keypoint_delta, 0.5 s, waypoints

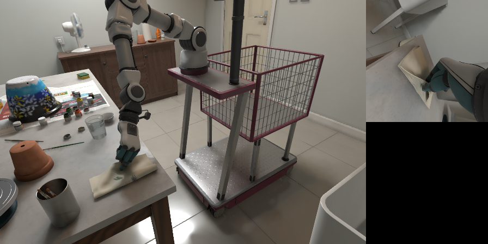R -228 436 507, -51 80 -31, 51 0 -86, 0, tips 15 42 126, 17 55 127, 6 45 64, -10 42 57. Camera 1200, -3 50 87, 100 6 0

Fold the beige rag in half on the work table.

R498501503500500501500501501t501509497i501490497m500500500r500500501
